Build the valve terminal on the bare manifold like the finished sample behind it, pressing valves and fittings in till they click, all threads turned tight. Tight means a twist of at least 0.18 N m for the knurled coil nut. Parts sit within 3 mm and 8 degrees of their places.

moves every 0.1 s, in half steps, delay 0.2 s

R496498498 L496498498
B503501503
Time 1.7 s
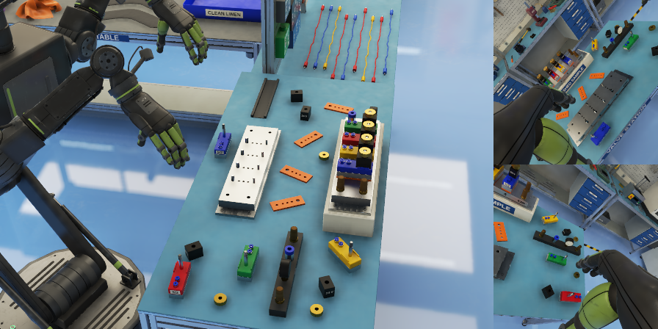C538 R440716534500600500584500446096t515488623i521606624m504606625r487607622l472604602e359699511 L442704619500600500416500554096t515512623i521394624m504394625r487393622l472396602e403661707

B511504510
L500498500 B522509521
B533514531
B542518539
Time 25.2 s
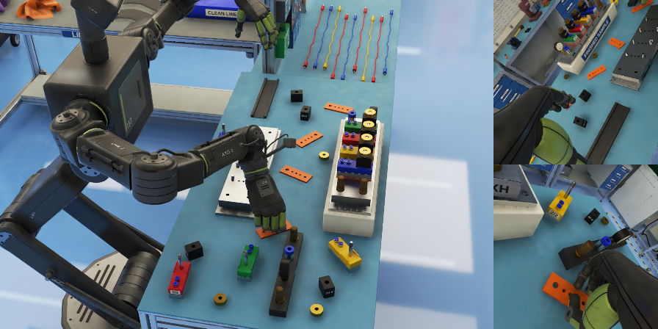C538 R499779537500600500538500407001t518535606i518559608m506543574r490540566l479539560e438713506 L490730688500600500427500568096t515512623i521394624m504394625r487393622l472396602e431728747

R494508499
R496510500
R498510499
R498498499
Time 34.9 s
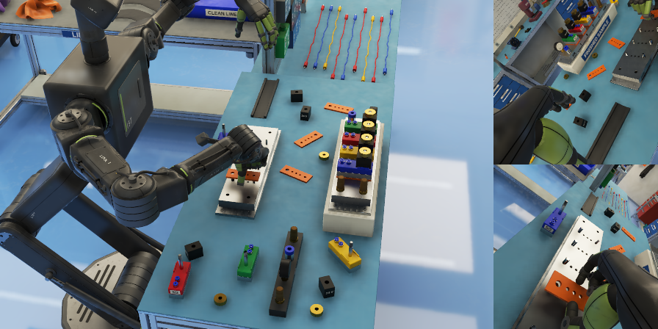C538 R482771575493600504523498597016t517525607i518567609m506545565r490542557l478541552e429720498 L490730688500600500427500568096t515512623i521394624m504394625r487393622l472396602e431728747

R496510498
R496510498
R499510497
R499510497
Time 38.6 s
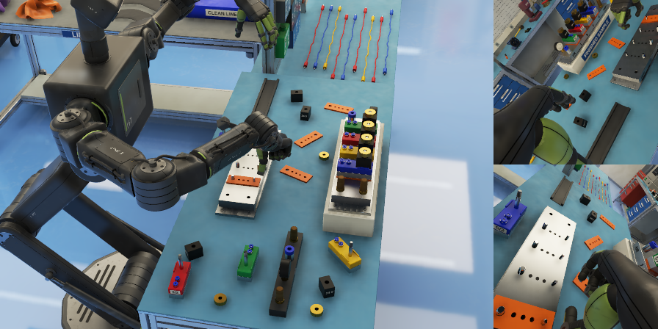C538 R502770584496600502545500589026t517518607i516575607m506543574r490540566l479539560e443716510 L490730688500600500427500568096t515512623i521394624m504394625r487393622l472396602e431728747

R551538523498518495500
R528526512500510496500
R507512504501504498500
R499502497
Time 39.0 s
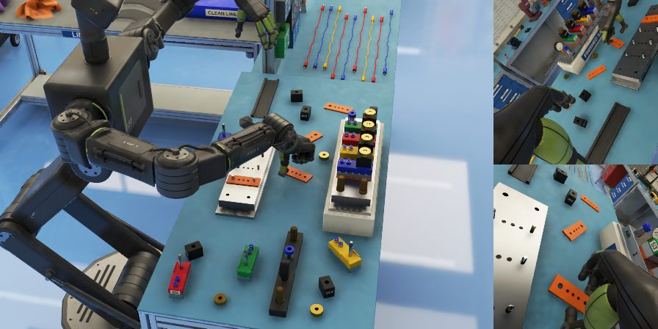C538 R516778590500600500558500581026t517518607i516575607m506543574r490540566l479539560e449719518 L490730688500600500427500568096t515512623i521394624m504394625r487393622l472396602e431728747

hold
hold
hold
R499502497
R502504496500502500500
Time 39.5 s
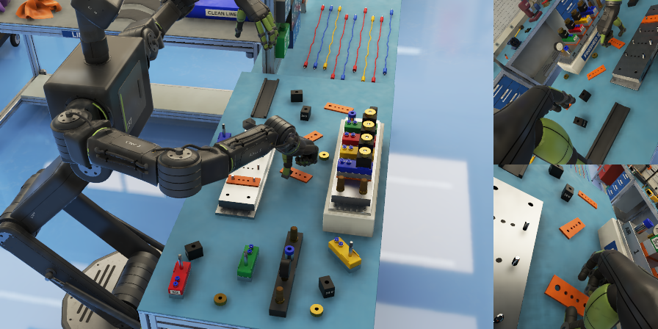C538 R516779590500600500559500581026t517518607i516575607m506543574r490540566l479539560e449719518 L490730688500600500427500568096t515512623i521394624m504394625r487393622l472396602e431728747

R502506496
R502508496
R500510496
R499510497
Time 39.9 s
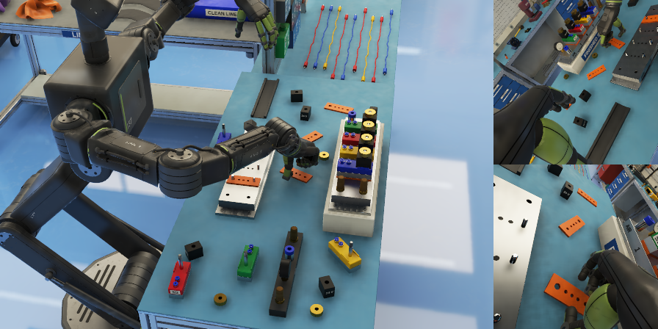C538 R517781589500600500560500580026t517518607i516575607m506543574r490540566l479539560e450720518 L490730688500600500427500568096t515512623i521394624m504394625r487393622l472396602e431728747

R499510497
R499508497
R499508497
R498508499
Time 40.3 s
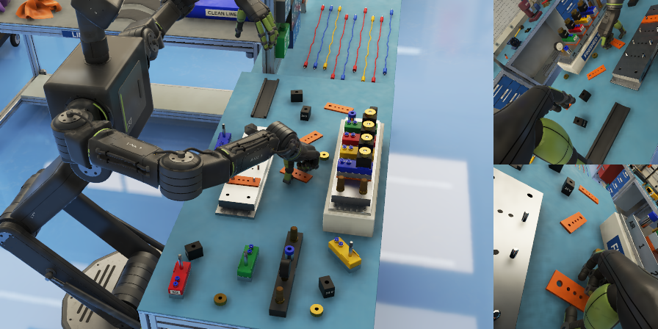C538 R517783589500600500560500580026t517518607i516575607m506543574r490540566l479539560e450722518 L490730688500600500427500568096t515512623i521394624m504394625r487393622l472396602e431728747

R498498499t499500500i500501500
hold
hold
hold
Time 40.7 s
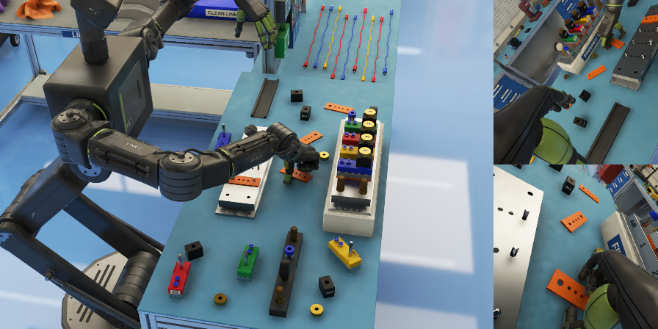C538 R517783589500600500560500580026t516518606i516575607m506543574r490540566l479539560e450722519 L490730688500600500427500568096t515512623i521394624m504394625r487393622l472396602e431728747

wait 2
Rt501505500i500495500
hold
R498500499
Ri500495500
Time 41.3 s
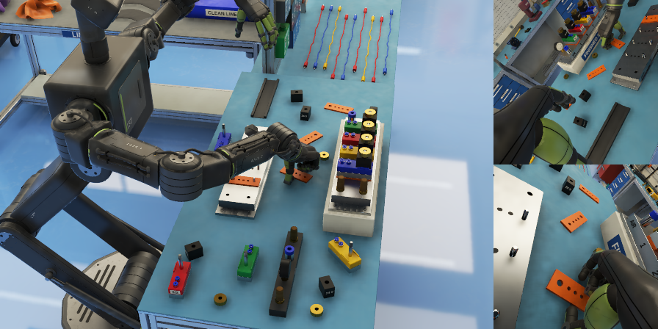C538 R517783589500600500560500580021t516521606i517572607m506543574r490540566l479539560e450722519 L490730688500600500427500568096t515512623i521394624m504394625r487393622l472396602e431728747

hold
R496502498i500495500
Rt501503500i501495500
Rt500499500i500500501
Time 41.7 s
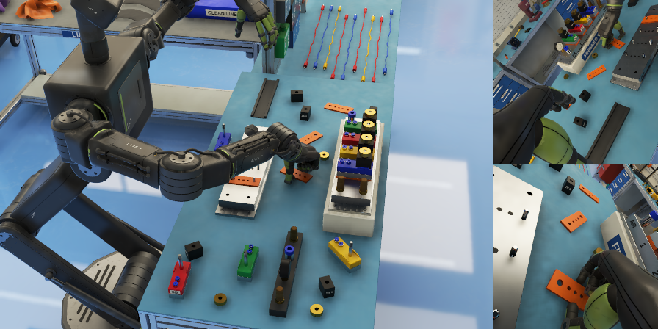C538 R517784589500600500560500580017t517523606i517568607m506543574r490540566l479539560e450722519 L490730688500600500427500568096t515512623i521394624m504394625r487393622l472396602e431728747

Rt500502500i500499500m500500499r500500499l500500499
R498500499t500503499i500498499m500500497r500500497l501500497
hold
Rt501504499i501496499m500500497r500500497
Rt500503499m500500497r500500497l501500497
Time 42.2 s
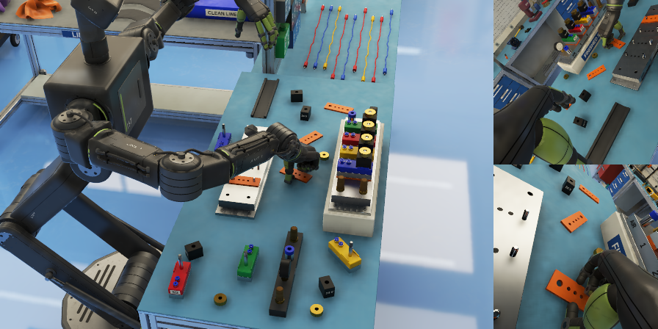C538 R517784589500600500560500580016t517524606i517567608m506543572r490540564l479539558e450722519 L490730688500600500427500568096t515512623i521394624m504394625r487393622l472396602e431728747

Rm500500497
Rm500500497r500500497
R496500498m500500497r500500497l500501498
R496492498
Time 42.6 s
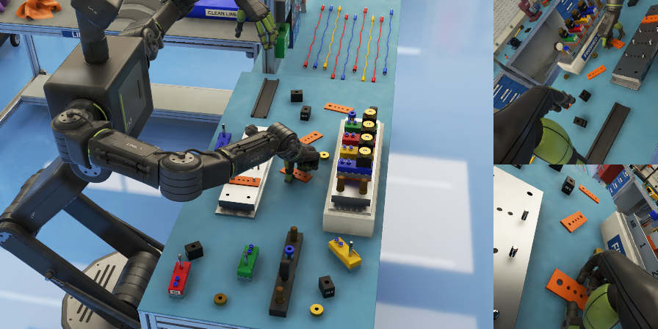C538 R518783589500600500560500580016t517525607i518567608m506543568r490540561l479539555e450722519 L490730688500600500427500568096t515512623i521394624m504394625r487393622l472396602e431728747

R496484498
R499478497i501495498m500501498r499501499l500501499
R499474497
R496466498
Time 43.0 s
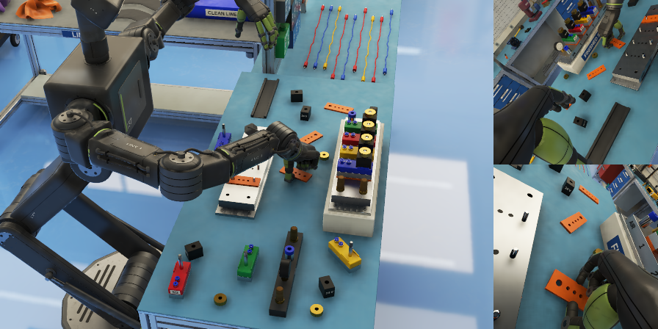C538 R517782589500600500560500580016t517525607i518567608m506544566r491540559l479540553e450721518 L490730688500600500427500568096t515512623i521394624m504394625r487393622l472396602e431728747

R489456499500498500500i500495498r500501499l500501499
R474448498500490500500
R453448499500484500500
R431456499498476499500e476480472
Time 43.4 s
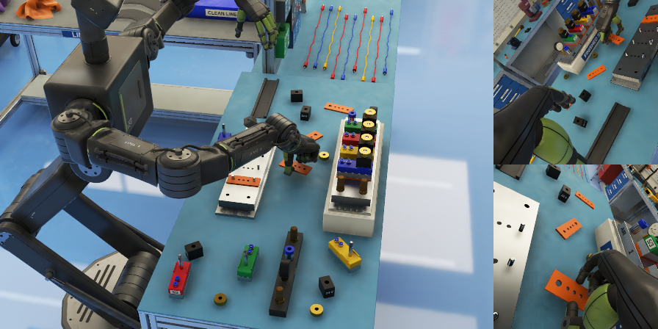C538 R516774589500600500558500581016t517525607i518567608m506545564r490541558l478541552e448718517 L490730688500600500427500568096t515512623i521394624m504394625r487393622l472396602e431728747

R414468498500470500500e467484463
R404484495500466500500e467496463
R406498496500466500500e469506467
R423512498499472502500
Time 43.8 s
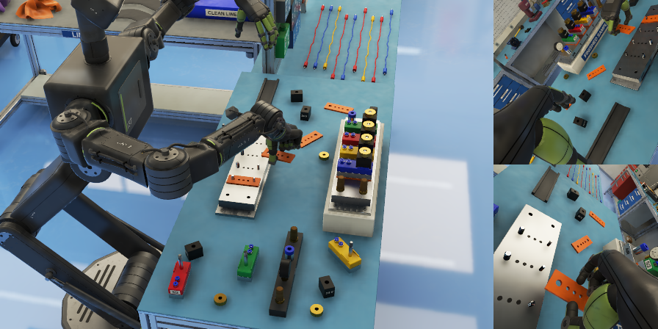C538 R501766589501600500542500591016t517525607i517567608m506545564r490542557l478541552e441715509 L490730688500600500427500568096t515512623i521394624m504394625r487393622l472396602e431728747

R445520499501480503500
R469518500502488501500
R487512498
R496506498
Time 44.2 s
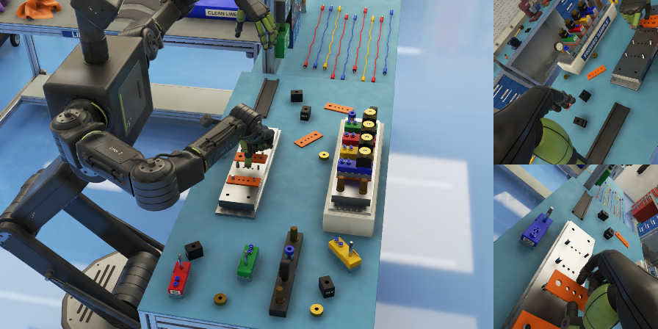C538 R486769589500600500524500597016t517525607i517567608m506545564r490542557l478541552e438718505 L490730688500600500427500568096t515512623i521394624m504394625r487393622l472396602e431728747

hold
hold
hold
R499498497498498504500
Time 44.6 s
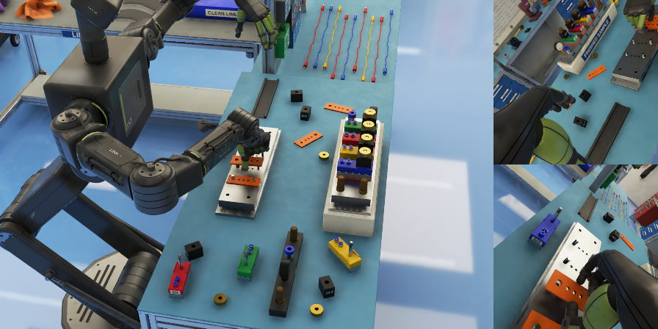C538 R485770589500600500523500597016t517525607i517567608m506545564r490542557l478541552e437718505 L490730688500600500427500568096t515512623i521394624m504394625r487393622l472396602e431728747

R501500498497498505500
R501500498498498508500
R501500498497498510500
R501502498
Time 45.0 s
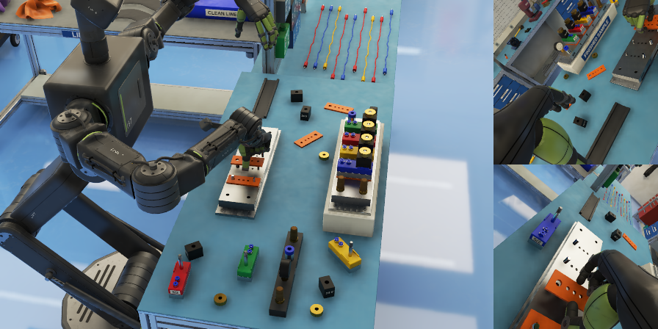C538 R486770589496600499522502598016t517525607i517567608m506545564r490542557l478541552e439718506 L490730688500600500427500568096t515512623i521394624m504394625r487393622l472396602e431728747

R498508499499500502500
R496510498
R498510499
R498510499
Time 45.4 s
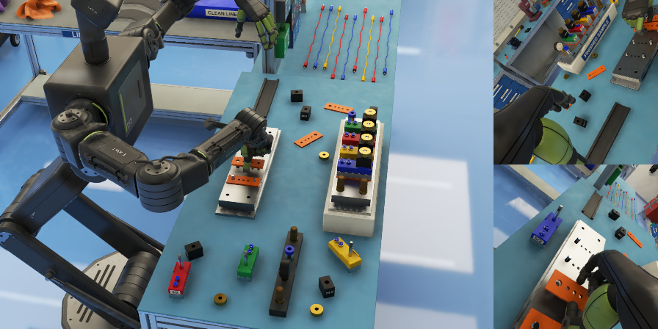C538 R486772589493600498521504598016t517525607i517567608m506545564r490542557l478541552e440719507 L490730688500600500427500568096t515512623i521394624m504394625r487393622l472396602e431728747

R498508499
R498508499
R499510497
R499510497
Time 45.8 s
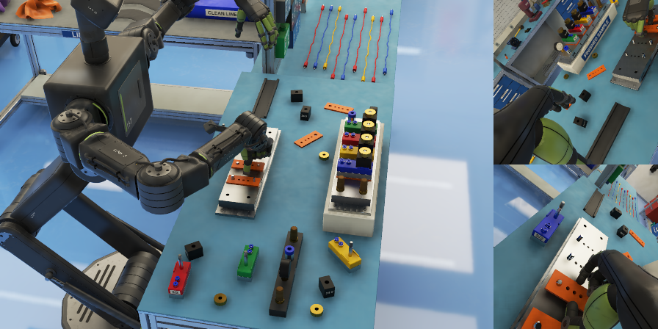C538 R486775589493600497521504598016t517525607i517567608m506545564r490542557l478541552e440720507 L490730688500600500427500568096t515512623i521394624m504394625r487393622l472396602e431728747

R498510499
R498510499
R498498499
R498496499
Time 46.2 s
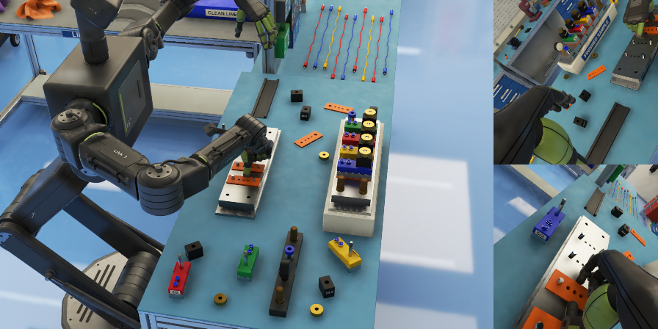C538 R486776589494600498522504598016t517525606i517568607m506545564r490542557l478541552e440721507 L490730688500600500427500568096t515512623i521394624m504394625r487393622l472396602e431728747

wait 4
Lm500501500
Li498500500m500515500r500508501l500501501
Li496500500m500547485r500538496l502520507
Li495500500m501556465r502563471l505552499
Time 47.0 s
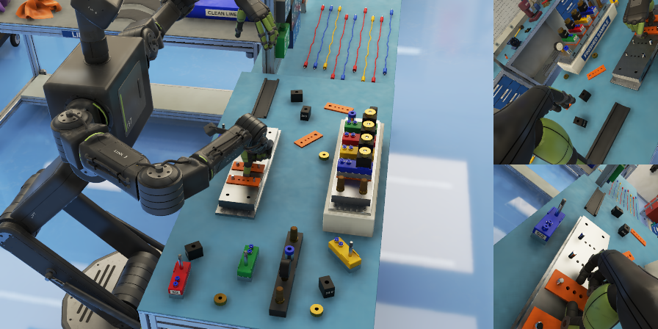C538 R486776589493600497521504598016t517525607i517567608m506545564r490542557l478541552e440721507 L490730688500600500427500568096t515512623i521394624m504394625r487393622l472396602e431728747

Li496500500m502544453r502555450l507563472
Lm502519463r502529450l505544452
Rt498503498r500501500 Lr501507474
Lm501501493r501501494l500500480
